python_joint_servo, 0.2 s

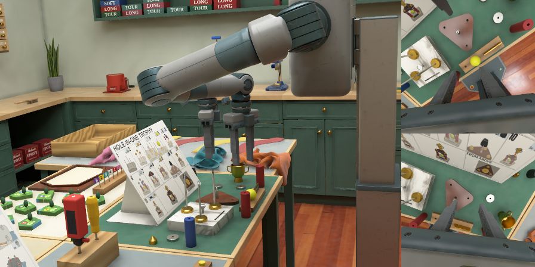R joints 78 33 -107 120 -111 76 -99, 463 -120 168, 0 0 -100, 18 -98 0, 56. L joints 72 6 -107 126 65 -87 97, 317 -39 172, 0 1 -100, -46 -89 -1, 59. Torso joints 875. Base. Camera -126 1547 642, 34 -91 -22, -94 -34 -6
right.servo_j([1.362, 0.567, -1.861, 2.096, -1.937, 1.321, -1.721])
right.gripper.move(0.056)
left.servo_j([1.257, 0.104, -1.870, 2.208, 1.126, -1.515, 1.685])
left.gripper.move(0.059)
torso.move(0.875)
base.move(0.000, 0.000, 0.000)

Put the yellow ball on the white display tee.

right.servo_j([1.361, 0.567, -1.861, 2.095, -1.936, 1.321, -1.721])
left.servo_j([1.153, 0.056, -1.953, 2.088, 1.007, -1.457, 1.631])
